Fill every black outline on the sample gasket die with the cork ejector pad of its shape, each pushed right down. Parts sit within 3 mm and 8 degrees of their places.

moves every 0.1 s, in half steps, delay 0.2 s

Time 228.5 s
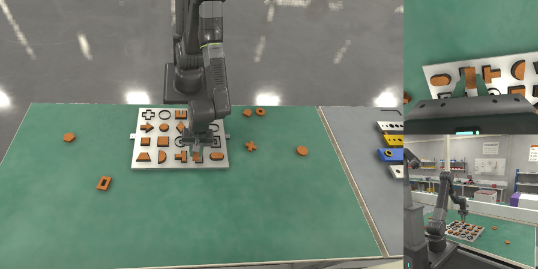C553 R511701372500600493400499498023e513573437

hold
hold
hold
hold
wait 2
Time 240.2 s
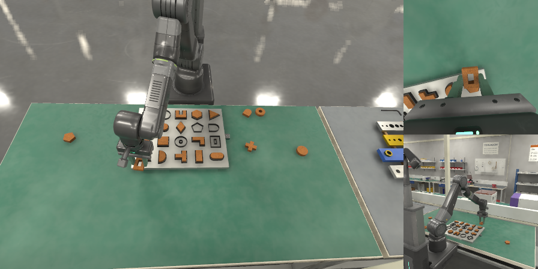C553 R461699360500600500401500511035e489580424

R597498548500494500500
R596498546500494500500
R596500546502494499500
R596500546501494497500
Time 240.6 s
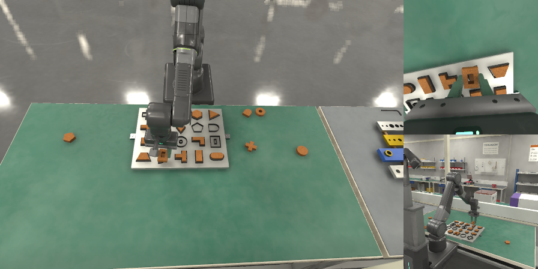C553 R479699368499600500400500507035e499574432

R596498546499494498500
R596498546500494500500
R596498546500494500500
R591500546501494497500
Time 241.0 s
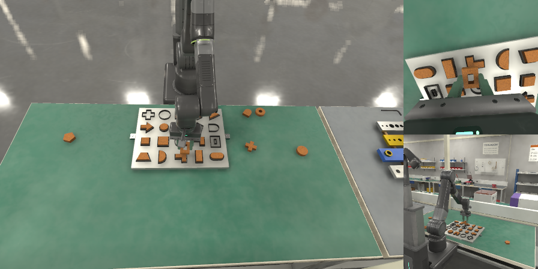C553 R502699379500600500400500502035e508571440

R588502543501494497500
R576508536499494498500
R560512530500496500500
R535510519502498499500
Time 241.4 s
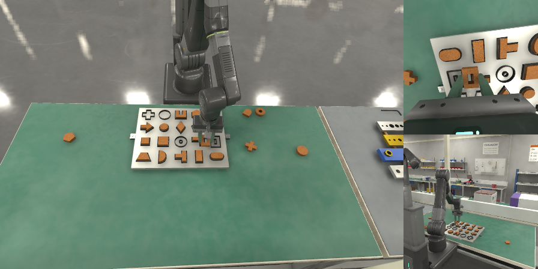C553 R520699388500600500400500498035e516569446

R518506510
R506502504
hold
hold
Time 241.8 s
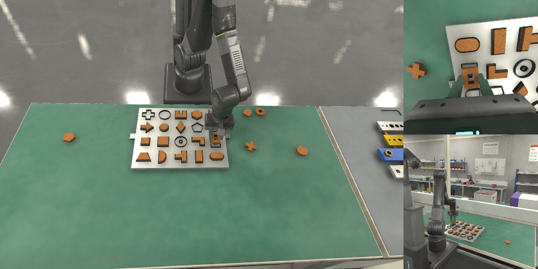C553 R531702393500600500400500496035e520569448

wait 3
R496500502
hold
hold
R498498501
hold
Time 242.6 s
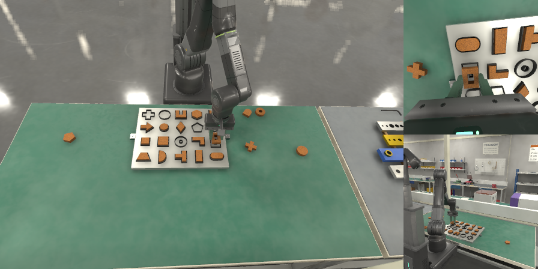C553 R531702393500600500400500495035e520569447

hold
R500502500500498500500
R500506500
R500510500500498500500
R498514501
R498516501
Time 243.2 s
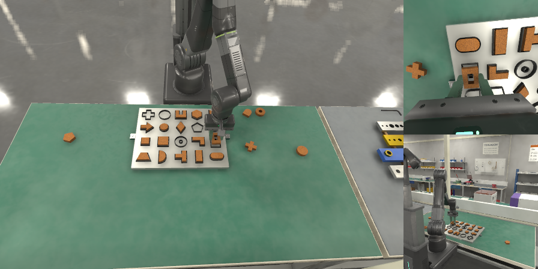C553 R531703393500600501400500495035e521569447

R498514501
R501510502
R500506500497498499510
R500506500500498500508
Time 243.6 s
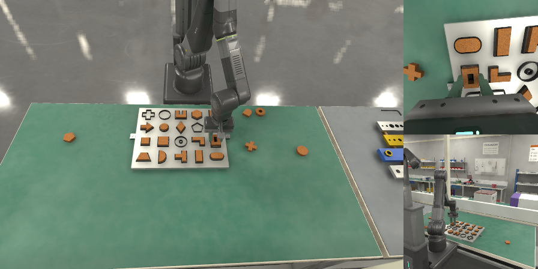C553 R531706393500600501400500494035e522571444

hold
hold
R499498503
R499486503
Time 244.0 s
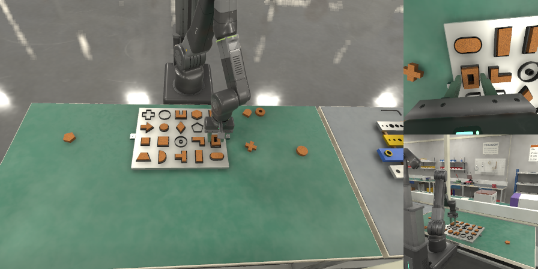C553 R531706393500600500400500494045e522571444

R499478503
R498480501
R498488501
R500494500
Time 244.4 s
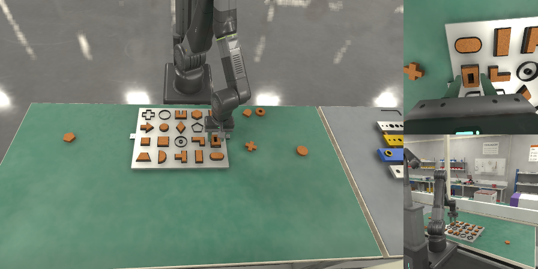C553 R531704393500600500400500493043e521570446

hold
hold
R499498503499500498472
hold
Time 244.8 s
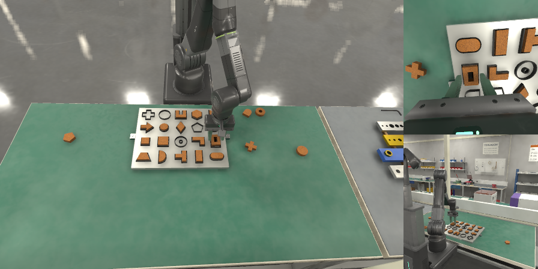C553 R531703393500600500400500493043e521570447

hold
hold
R498502501
R498508501
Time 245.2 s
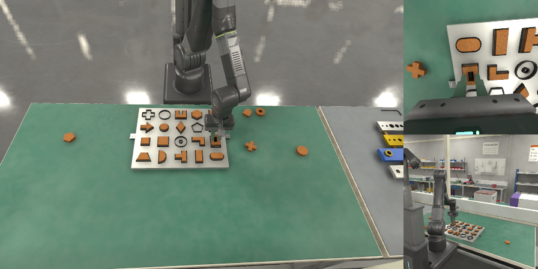C553 R531703393501600500400501493019e520569447

R498514501
R500516500
R500514500
R500520500
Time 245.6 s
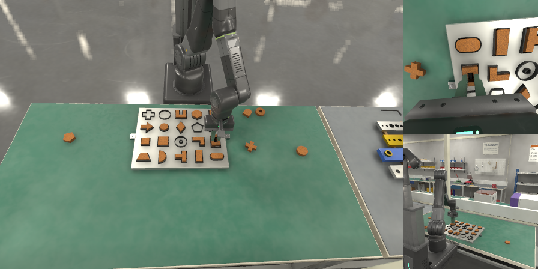C553 R531704393500600500400500493015e521570446

R500524500500500500500
R500524500
R500526500
R500528500
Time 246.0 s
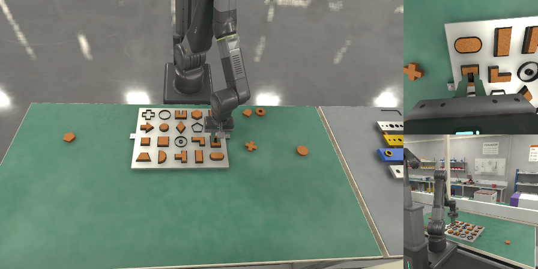C553 R531706393500600500400500493015e522571444

hold
hold
R498516501
R503502501500502500540
R515482500500506500540
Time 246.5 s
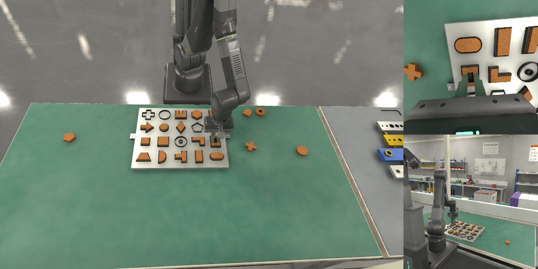C553 R531706393500600500400500493015e522571444

R537464499500512500540
R569468497500522500540
R597484495500530500526
R612496495500534500500
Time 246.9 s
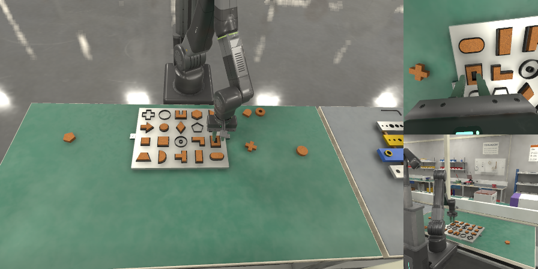C553 R533703393500600500400500496026e522570447

R611498498500534500500
R598502497499532498500
R580504497499526498500
R552504498499516498500
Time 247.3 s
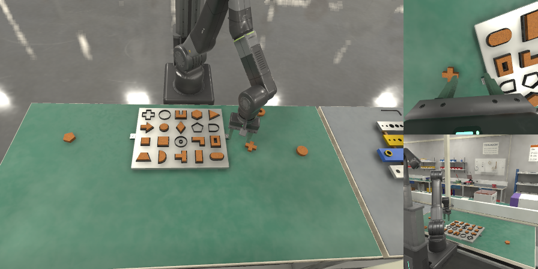C553 R557700392499600500402499522063e532572448

R529502500499508498500
R509502500
hold
hold
